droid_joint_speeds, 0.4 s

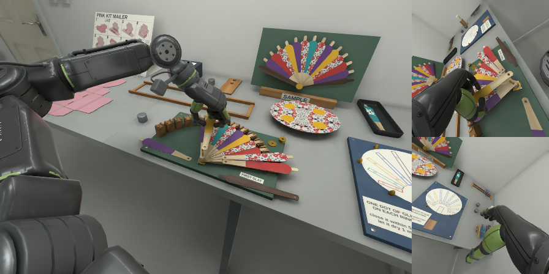R joints 143 63 -97 85 97 -98 22, 440 -385 1163, 0 0 -100, 100 0 0, 96, tips 15 -12 123, 21 106 124, 4 106 125, -13 107 122, -28 104 102. L joints 127 72 -115 106 119 -63 -38, 442 283 940, 10 5 -99, -42 91 0, 10, tips 18 -28 107, 18 -63 108, 7 -44 69, -10 -41 61, -22 -40 56. Torso joints 273. Base. Head 35 40. Camera 90 49 1252, 63 44 -64, 58 -82 0

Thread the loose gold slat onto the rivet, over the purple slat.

[0.00, 0.00, 0.00, 0.00, 0.00, 0.00, 0.00, 0.00, 0.000, 0.000, 0.000, 0.000, 0.000, 0.000, 0.000, 0.000, 0.000, 0.000, 0.000, 0.000, 0.000, 0.000, 0.000, 0.11, 0.30, -0.01, 0.25, -0.47, 0.05, 0.63, 0.92, 0.000, 0.000, 0.000, 0.000, 0.000, 0.000, 0.000, 0.000, 0.000, 0.000, 0.000, 0.000, 0.000, 0.000, 0.000, 0.000, 0.000, 0.000, 0.000, 0.00, 0.00]
